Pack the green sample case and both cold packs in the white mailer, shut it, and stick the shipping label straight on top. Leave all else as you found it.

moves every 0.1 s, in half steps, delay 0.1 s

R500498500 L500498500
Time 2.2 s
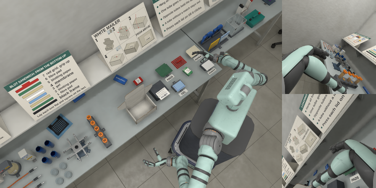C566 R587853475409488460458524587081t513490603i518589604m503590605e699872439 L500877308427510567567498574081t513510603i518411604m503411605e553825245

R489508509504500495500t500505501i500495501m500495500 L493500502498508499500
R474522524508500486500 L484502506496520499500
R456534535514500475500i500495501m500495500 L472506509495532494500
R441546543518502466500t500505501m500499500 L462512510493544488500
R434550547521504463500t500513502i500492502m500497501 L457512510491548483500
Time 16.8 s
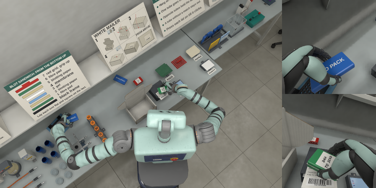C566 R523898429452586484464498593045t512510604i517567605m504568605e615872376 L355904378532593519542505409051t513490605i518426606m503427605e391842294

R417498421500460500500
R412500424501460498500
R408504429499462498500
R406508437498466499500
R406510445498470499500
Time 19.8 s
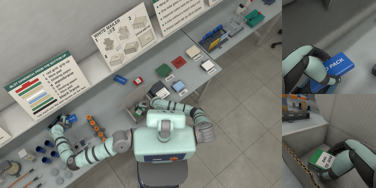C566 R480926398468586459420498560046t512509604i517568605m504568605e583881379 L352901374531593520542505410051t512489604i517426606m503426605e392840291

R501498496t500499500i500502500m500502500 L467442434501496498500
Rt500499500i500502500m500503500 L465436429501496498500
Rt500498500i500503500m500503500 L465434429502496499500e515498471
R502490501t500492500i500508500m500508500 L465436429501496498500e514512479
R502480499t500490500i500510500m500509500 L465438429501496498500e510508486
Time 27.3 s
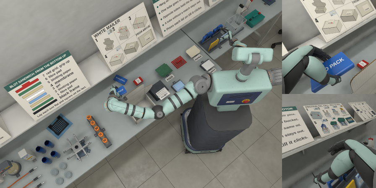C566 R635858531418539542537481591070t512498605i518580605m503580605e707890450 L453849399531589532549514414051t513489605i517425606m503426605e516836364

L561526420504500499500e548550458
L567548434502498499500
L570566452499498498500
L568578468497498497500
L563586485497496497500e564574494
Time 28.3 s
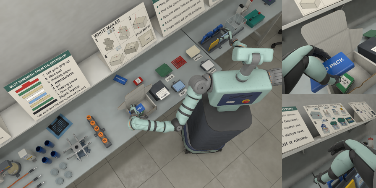C566 R635858531418539542537481591070t512498605i518580605m503580605e706890450 L481891391531590531556509418051t513489605i517425606m503426605e548873359

L509568553492496498500
L504550543496498499500
L501524523498498499500e503522526
L503504505
L502496499
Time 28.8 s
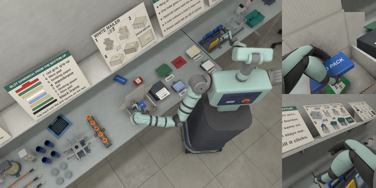C566 R635859531418539542537481591070t512498605i518580605m503580605e706891450 L482903400532590529558505419051t513489605i517425606m503426605e550881367

hold
hold
hold
L500496500
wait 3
L504500501499504504500
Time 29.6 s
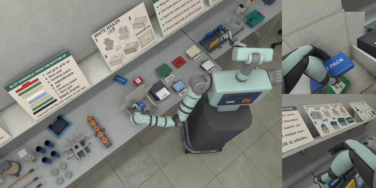C566 R635858531418539542537481591070t512498605i518580605m503580605e706891450 L482903400532590529558505419051t513489605i517425606m503426605e550881367

L508504502498510508500
L509516505498512508500
L507530504496510505500
L506544502497506503500
L504552501499502502500e506520531
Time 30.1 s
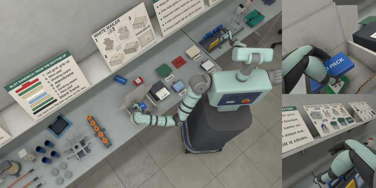C566 R635858531418539542537481591070t512498605i518580605m503580605e706891450 L483910400529593524551506414051t513489605i517425606m503426605e551883370

L502546501
L502536501
L502524499
L502514499
hold
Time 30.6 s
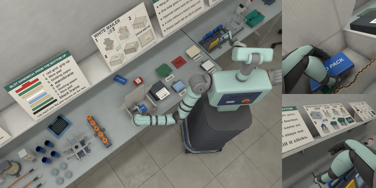C566 R635858531418539542537481591070t512498605i518580605m503580605e706891450 L483921401529593524550507414051t513489605i517425606m503426605e552886375

hold
hold
L500498500t501491499i500504500m500505499
L500500500t499500500i500501500m500501500
Lt500501500i500499500m500499500
L502498499t500501500i500498500m500498500
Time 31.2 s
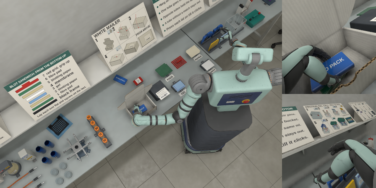C566 R635858531418539542537481591070t512498605i518580605m503580605e706891450 L483921401529593524550507414053t513491605i517425606m503426605e552886375

Lt500501500i500497500m500497500
Lt500502500i500497500m500497500
L502490501t500511500i500492500m500492500
L502480501t500514500i500492500m500491500
L503462497i500493499m501494500
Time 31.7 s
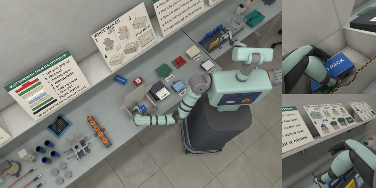C566 R635859531418539542537481591070t512498605i518580605m503580605e706891450 L483920401529593524551507414067t512498605i517417606m503419605e552886374

L506442493i500498500e500488477
L512420489i500501500e502480465
L516402488504502501500e502468451
L520392489506504500500e502460442
L523386492508504500500e499454441
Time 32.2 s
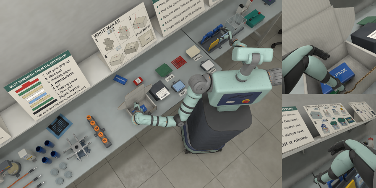C566 R635858531418539542537481591070t512498605i518580605m503580605e706891450 L486900398528593525550508414077t512506605i517418606m504415605e552879363

L524384497510504501500e497450445
L524380503511504499500e494446448
L526382512513502500500e492448456
L527384521513500500500e492452464
L526388533515498498500e487456473
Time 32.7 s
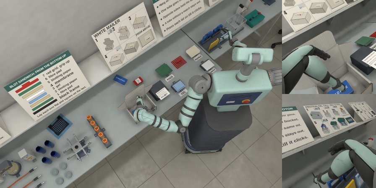C566 R635859531418539542537481591070t512498605i518580605m503580605e706891450 L492868399528591532547515413077t512506605i517419607m504415605e551865350

L526396547516496496500e482466484
L523412565516490496500e479486500
L520430581518484495500e477504514
L512458593517478492500e477522529
L506484602515472492500e477538541
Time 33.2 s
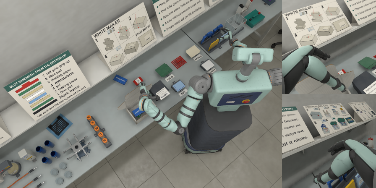C566 R635859531418539542537481591070t512498605i518580605m503580605e706891450 L498845417528584546556525421077t512506605i517419607m504415605e545862351

L500506600514470494500e483548549
L496524593512468493500e489552557
L490534585509468492500e497556560
L488540576506468493500e502554563
L486544569506468493500e507556567
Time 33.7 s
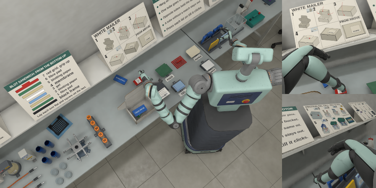C566 R635858531418539542537481591070t512498605i518580605m503580605e706890450 L496851443518577561578526443077t512506605i517419607m504415605e543876366

L483546566506466493500e514556573
L480550561504466493500e521556579
L477552556502466494500
L476554553502464494500
L475554549502464494500
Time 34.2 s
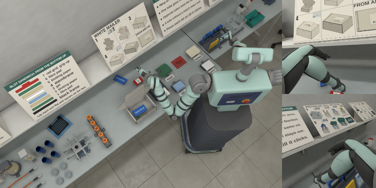C566 R635859531418539542537481591070t512498605i518580605m503580605e706891450 L490865460503574567593522472077t512506605i517419607m504415605e549890387

L472556544502464494500
L470556539502464494500e535524571
L466556536502462494500e520514545
L466556532500460494500e506506531
L461558526499458496500e498502529
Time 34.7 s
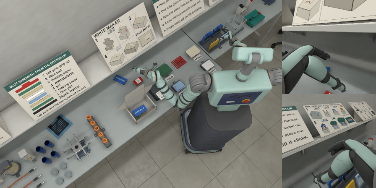C566 R635859531418539542537481591070t512498605i518580605m503580605e706891450 L481881472485573567599515506077t512506605i517419607m504415605e555896403

L456558521501458496500e502502544
L454558516499458496500e502502557
L452558513499456496500e498498562
L448556508499452496500e497494568
L444556500499452496500e491490574
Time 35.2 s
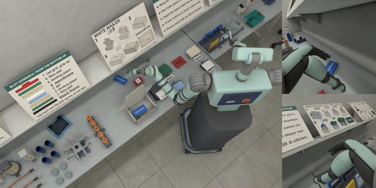C566 R635859531418539542537481591070t512498605i518580605m503580605e706891450 L465899477460574554586510549077t512506605i517419607m504415605e555895418

L441554495499452498500e481484572
L440550491499452498500e471476569
L440546484499452498500e462468566
L443542481497456497500e453460559
L456530481498464499500
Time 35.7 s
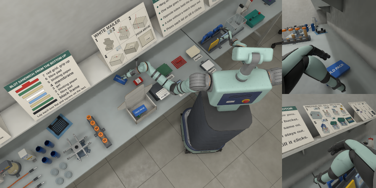C566 R635859531418539542537481591070t512498605i518580605m503580605e706891450 L449913475444576535560508579077t512506605i517419607m504415605e546888435

L467518484498474499500
L482508491498486499500
L497500497500496500500
hold
hold
